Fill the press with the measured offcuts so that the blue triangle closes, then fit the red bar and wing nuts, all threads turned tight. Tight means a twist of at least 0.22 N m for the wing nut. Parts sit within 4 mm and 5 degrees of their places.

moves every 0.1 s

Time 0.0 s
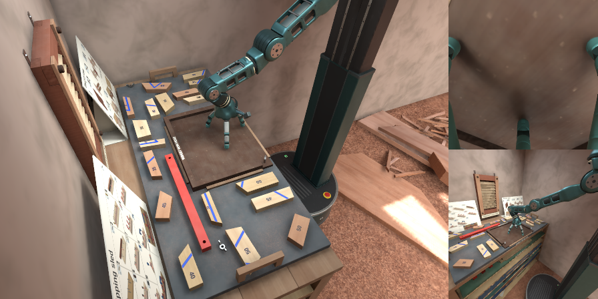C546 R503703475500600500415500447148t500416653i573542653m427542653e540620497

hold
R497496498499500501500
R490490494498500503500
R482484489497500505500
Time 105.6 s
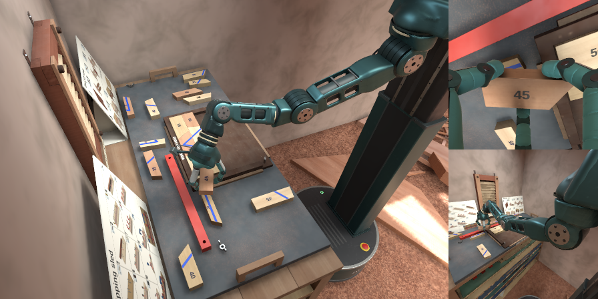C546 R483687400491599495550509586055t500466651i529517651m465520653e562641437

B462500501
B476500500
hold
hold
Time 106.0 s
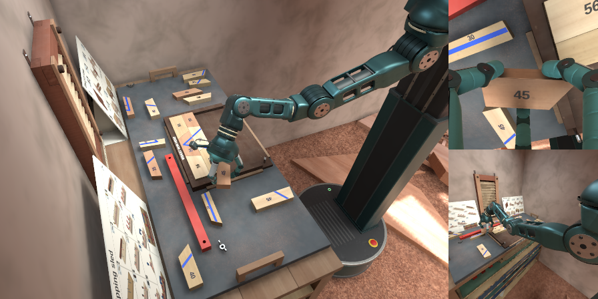C546 R497686406491599494549509586055t500466651i529517651m465520653e573641442

R496504500 B500500500
R501504511500496499500
R508503526500491500500
R511505541500486500500
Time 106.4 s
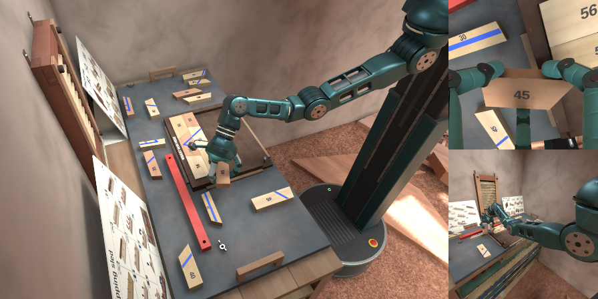C546 R496689408492600494546508588055t500466651i529517651m465520653e573644445

R511510548500483498500
R509512549500482498500
R509511546500483498500
R508508536500487498500
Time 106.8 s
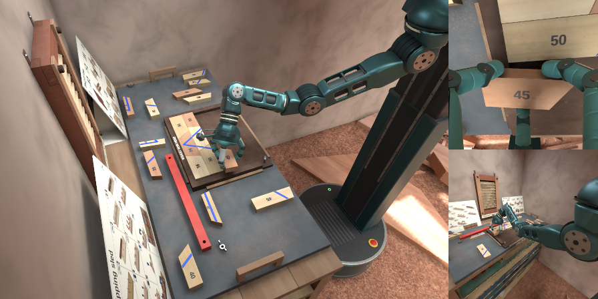C546 R502693430495600493521508597055t500466651i529517651m465520653e573649457

R507504524500491499500
R504501511
R501501504
hold
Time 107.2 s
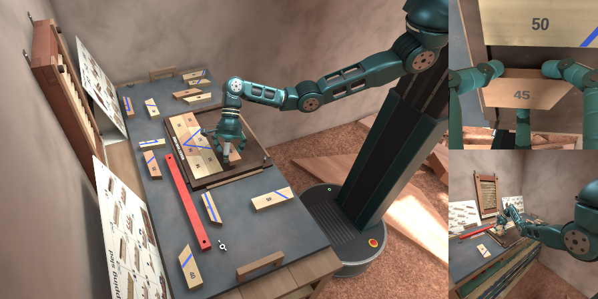C546 R504694436496600492513508599055t500466651i529517651m465520653e573649461

hold
R502500500500499499500
R503501501
R502506501501500499500
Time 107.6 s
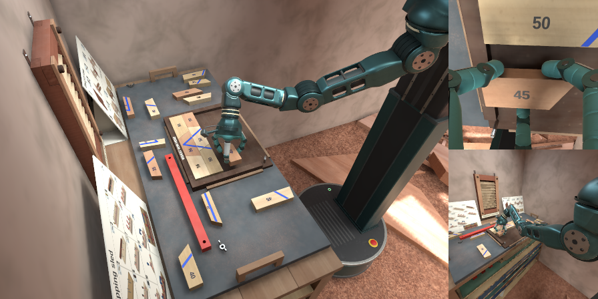C546 R504695436497600492512508599055t500466651i529517651m465520653e573649461

R501511500
R501514499
R500514499
R500511500
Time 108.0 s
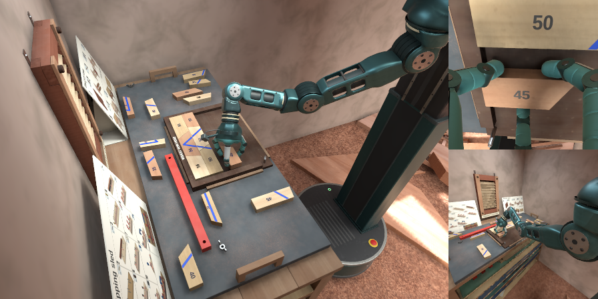C546 R505699436498600493513507599055t500466651i529517651m465520653e574650461

R500507500
R500504500
R500502500
R500501500t500502499i496498499m510494497
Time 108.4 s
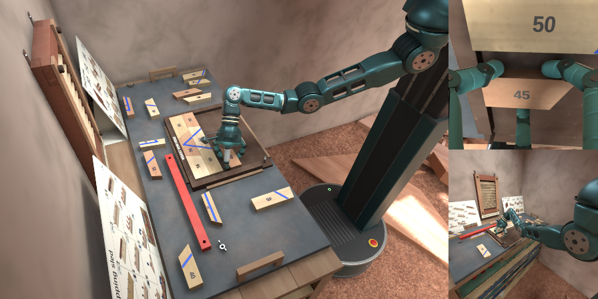C546 R504702436498600493513507599055t500466651i529517651m465520653e574650461

Rt500495500i504502501m502499499
Rt500491501i509505502m497501500
Rt500491501i509505501m497502500
Rt500492501i508505501m497502500
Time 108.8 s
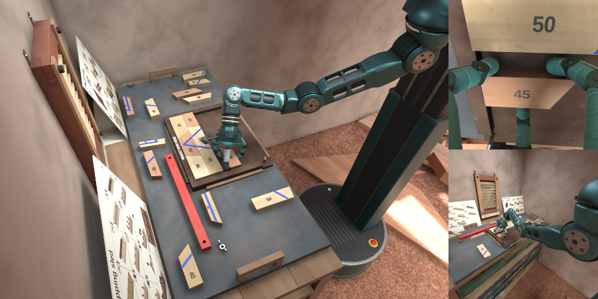C546 R504702436498600493513507599067t500458652i535520652m463521652e574650461

Rt500497500i503502500m498501500
hold
R500499500t500501500
R501493500
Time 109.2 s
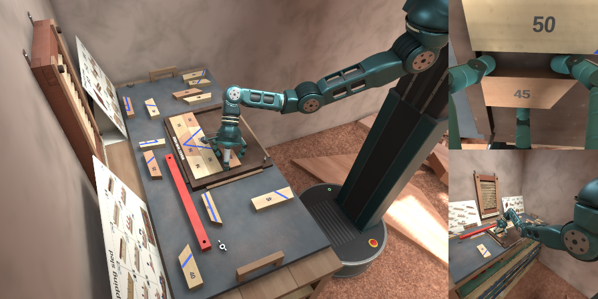C546 R504702436498600493513507599073t500455652i538522652m462522652e574650461

R500486500
R500483500
R501483500t500503500i498499500m502499500
R507490502t500508500i493496500m507496500
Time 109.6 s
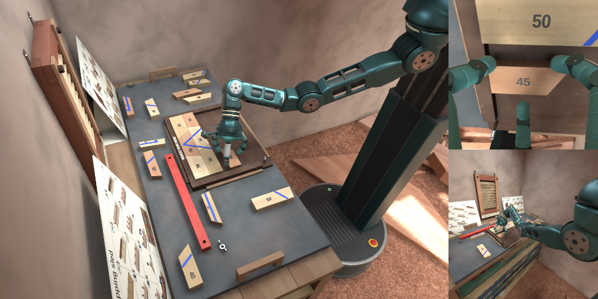C546 R505696436498600493513507599072t500456652i538522652m462522652e573649461

R514496505502500499500t500509500i493496500m507496500
R523500508503500499500t500504499i495497499m505497499
R528500509504500499500t500501500i499499500m501499500
R528500510504501499500t500504500i496498500m504498500
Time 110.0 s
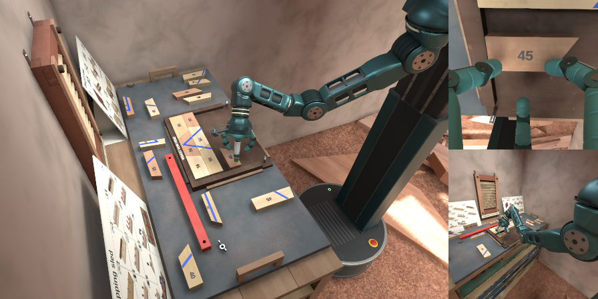C546 R515695440499600497513503599057t500463652i532518652m468518652e579658461

R524501509503501499500t500504500
R516506506502500499500t500504500i496498500
R509510503t500503499i495497499m505497499
R503513501501500499500t500501500i499499500m501499500
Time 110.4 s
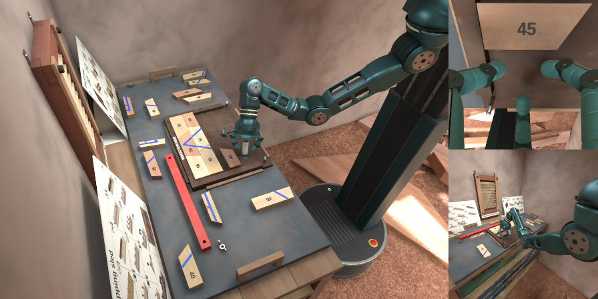C546 R521698442499600500513500599046t500468652i527516652m473516652e584665461

R500514500t500502500i496498499m504498499
R495509497t500499501i501501501m499501501
R491503495
R487499493
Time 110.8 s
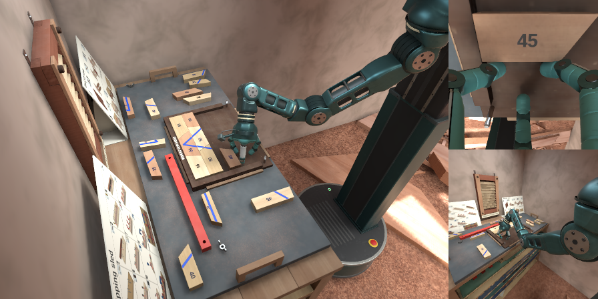C546 R518701441500600500514500599047t500468653i527516653m473516653e584664461

R485500492
R485499492
R488500494
R492500496
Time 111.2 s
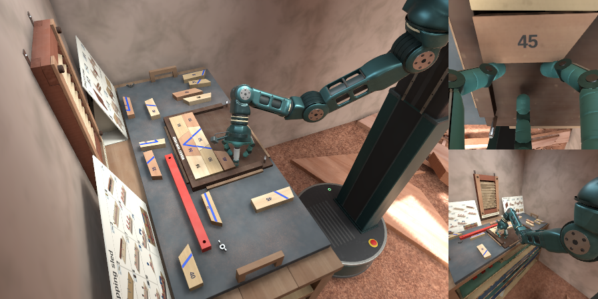C546 R513701438500600500514500599047t500468653i527516653m472516653e580659459

R495500497
hold
Ri502501500
hold
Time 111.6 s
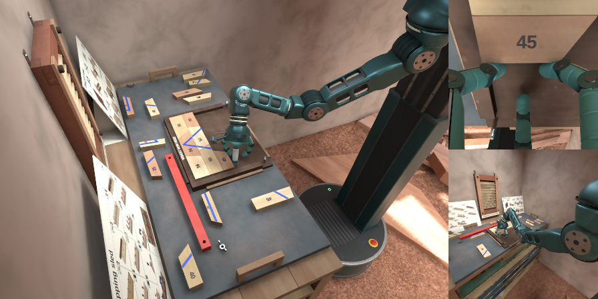C546 R512701438500600500514500599046t500468653i526515652m472516653e579658459

R498500499i503502500
R499500499
R502498500i504502501
R506496502
R507489503
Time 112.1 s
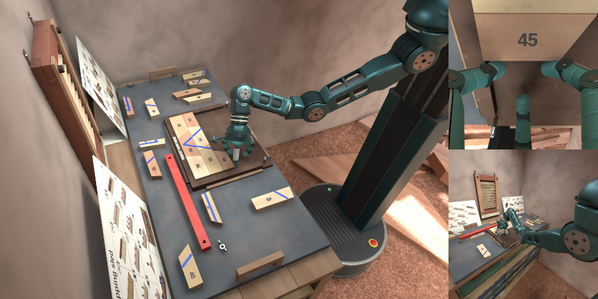C546 R513700438500600500514500599048t500468653i528516652m472516653e580659459

R505481502t500498500i502501500m498501500
R503474495500497500500t500492500i506503500m493504500
R502474486500494500500t500487500i510506500m488507500
R502481469500488501500t500488500i510506500m489506500
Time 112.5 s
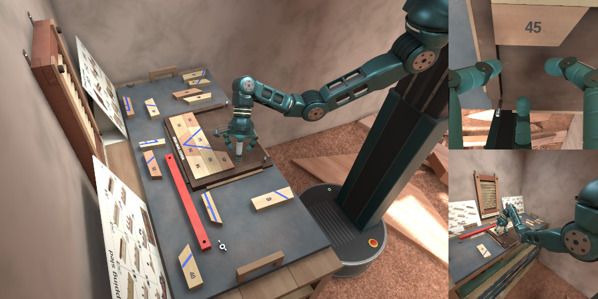C546 R515691436499600500509500600062t500461653i534520653m467519653e578657458

R502490455500483501500
R503496451500481501500
R503497455500483502500
R502497467500487502500
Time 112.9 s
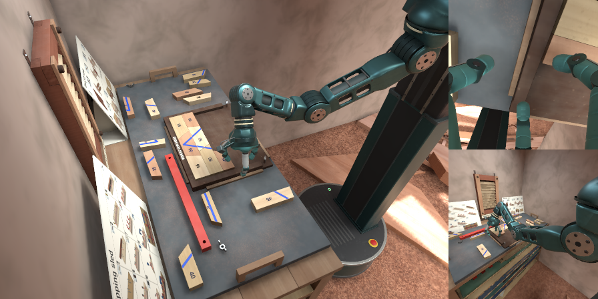C546 R515688417497600500485499599076t500454653i540523653m460523653e576650448

R501498479500491501500
R501499490
hold
hold
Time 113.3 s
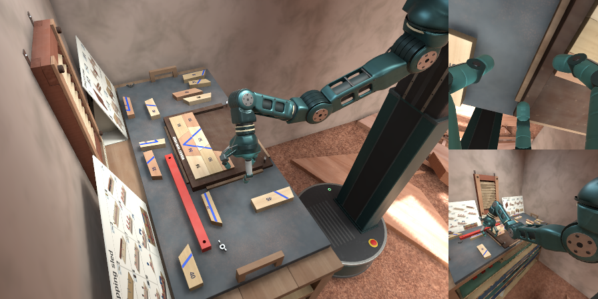C546 R516687411497600500477499597077t500453653i541523653m460523653e575648444

hold
B500500497
R500500500 B501500488
B501500474
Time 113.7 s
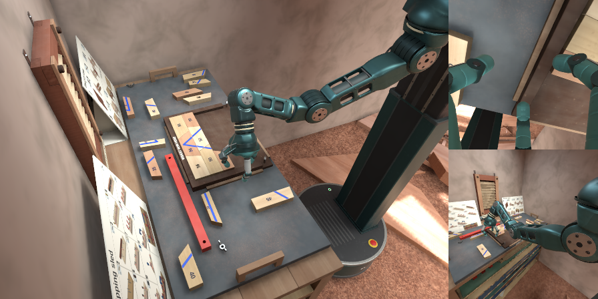C546 R514687414496600500479499598077t500453653i541523653m460523653e575648445

R499500501 B502500459
R499500502 B502500447
B503500438
R500500502 B503500430
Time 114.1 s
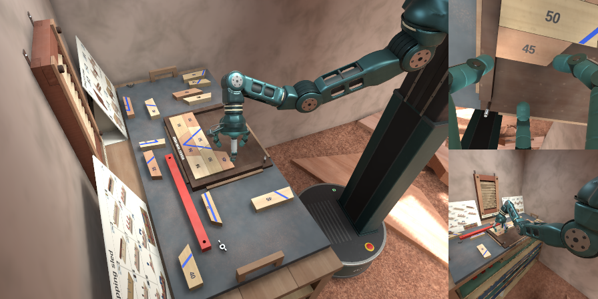C546 R506687439497600501495499600077t500453653i541523653m460523653e571648459

B503500425
R500500501 B503500422
B503500423
B503500425
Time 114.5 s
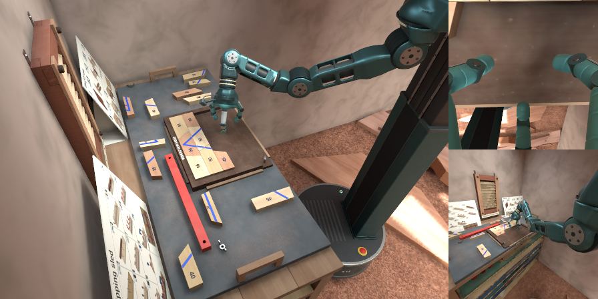C546 R502687476497600501517499598077t500453653i541523653m460523653e569648480

B503500431
B503500438
B503500448
R500500499 B502500460
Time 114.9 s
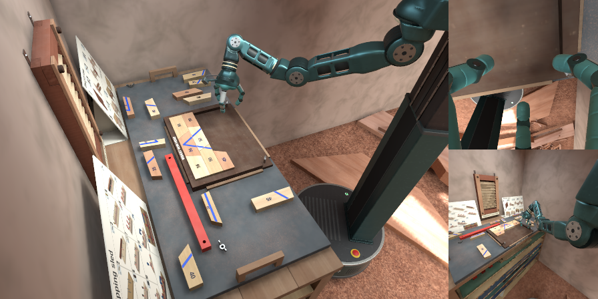C546 R504687502497600502533499595077t500453653i541523653m460523653e572647498

R500500498 B501500474
B501500488
R500499497 B505500494
B515500488
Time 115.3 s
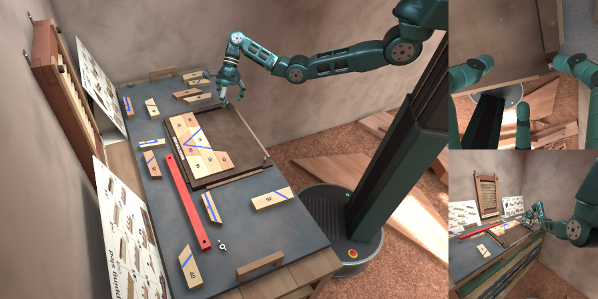C546 R505686510497600502538499593077t500453653i541523653m460523653e572648503

B528499476
R497503503 B541499464
B551498457
R497503503 B558497450
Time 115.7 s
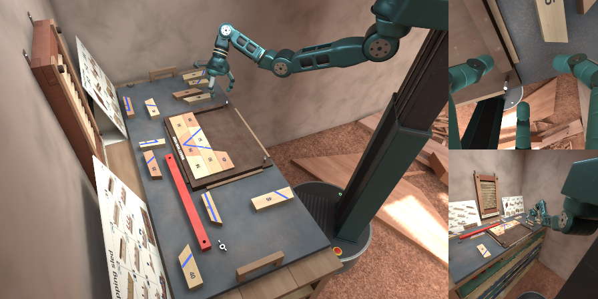C546 R492687532497600502547499588077t500453653i541523653m460523653e561648515

B564497445
B566497445
B566497445
B562497446
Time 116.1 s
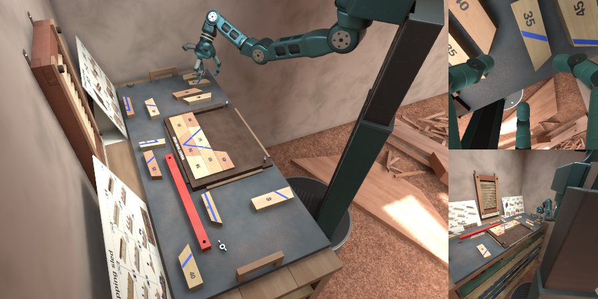C546 R478687567498600503561499579077t500453653i541523653m460523653e543648539

B556497452
B548498459
B538498469
B526499479
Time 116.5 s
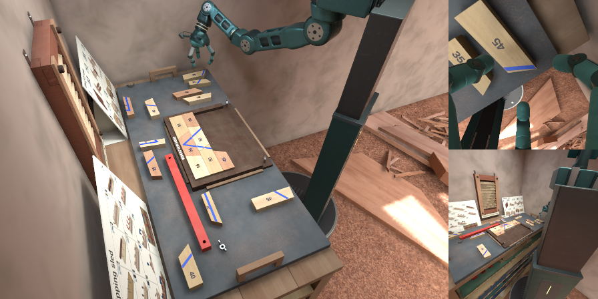C546 R472687594498600503570499572077t500453653i541523653m460523653e532648559

B513499490
R501498497
hold
hold
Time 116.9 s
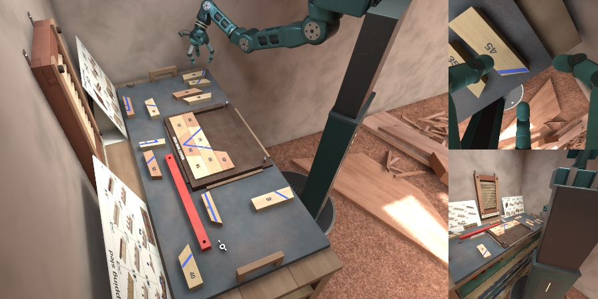C546 R471687595498600503570499571077t500453653i541523653m460523653e531648562

hold
hold
hold
hold
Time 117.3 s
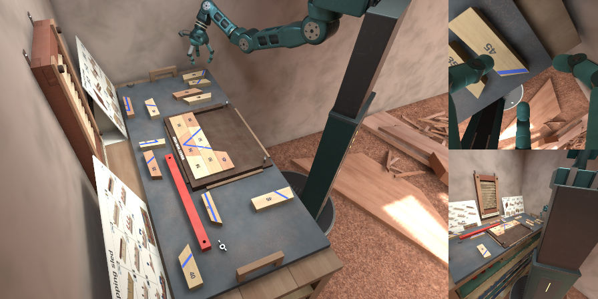C546 R471687595498600503570499571077t500453653i541523653m460523653e531648562

hold
R496503491500497500500
R491508483499494499500
R488512475498492498500
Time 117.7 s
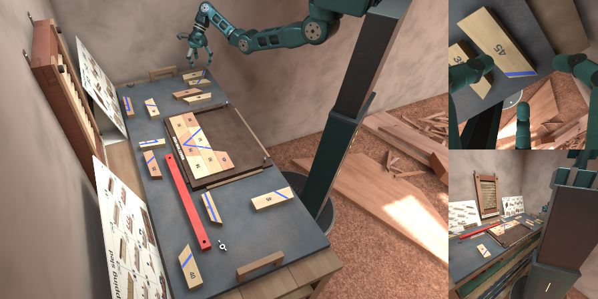C546 R470689592499600502567499574077t500453653i541523653m460523653e530648561

R487511473498492499500
R489509476499493499500
R492506484500495500500
R496503492500497500500
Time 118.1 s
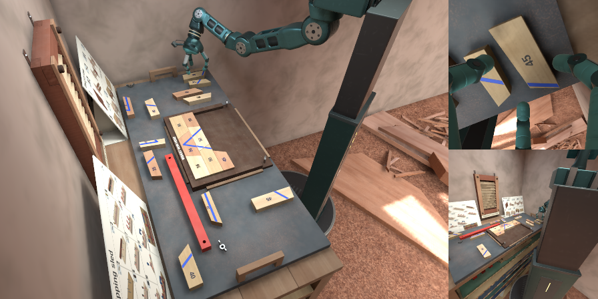C546 R465692582500600501560499580077t500453653i541523653m460523653e526648557

hold
hold
hold
R498504502499500500500
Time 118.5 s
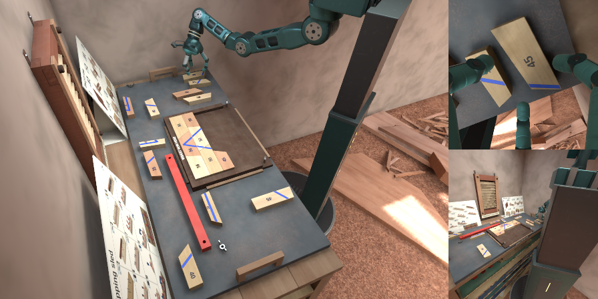C546 R464693582500600500559500581077t500453653i541523653m460523653e526649556

R497509504
R498512504
R500514502
R500514500
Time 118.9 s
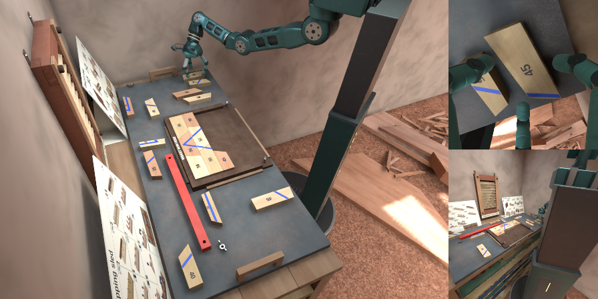C546 R464697583500600500559500581077t500453653i541523653m460523653e526647557

R500513500
R500511500
R500510500
R500508500
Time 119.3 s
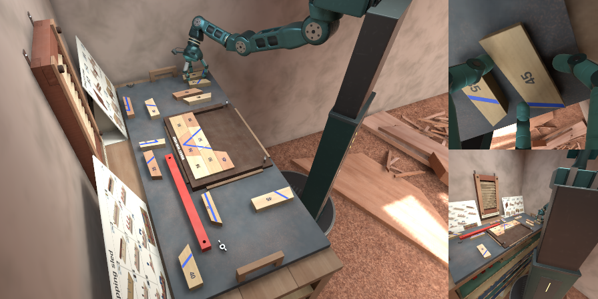C546 R464703583500600500559500581077t500453653i541523653m460523653e526648557

R500506500
hold
hold
Rt500503500i497499500m503498500
Rt500509500i493496500m508496500
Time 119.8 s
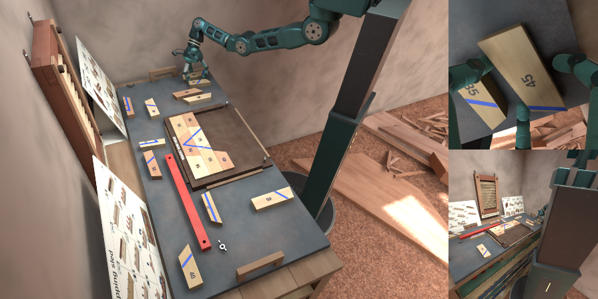C546 R464704583500600500559500581077t500453653i541523653m460523653e526648557

R500500500t500512500i490494500m511494500
Rt500512500i489494500m510494500
Rt500504499i495497499m505497499
Rt500505498i490494497m508496497
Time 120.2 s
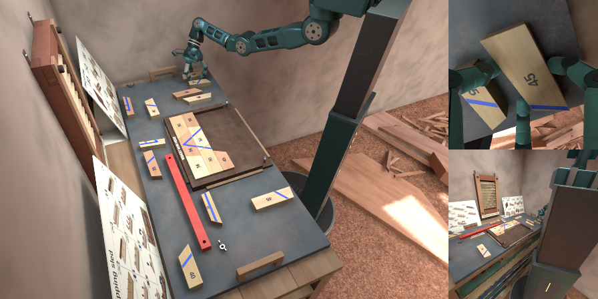C546 R464704583500600500559500581059t500464653i535520653m468518653e526648557

Rt500508497i485491495m512493495
Rm511494496
Ri486492496
hold
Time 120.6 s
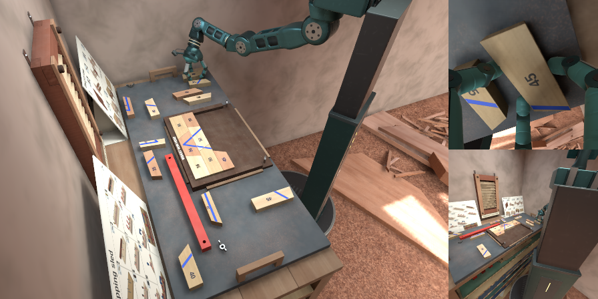C546 R464704583500600500559500581055t500466652i535520653m472516651e526648557

hold
R500484500
R499467500501499500500
R494457499504493502500
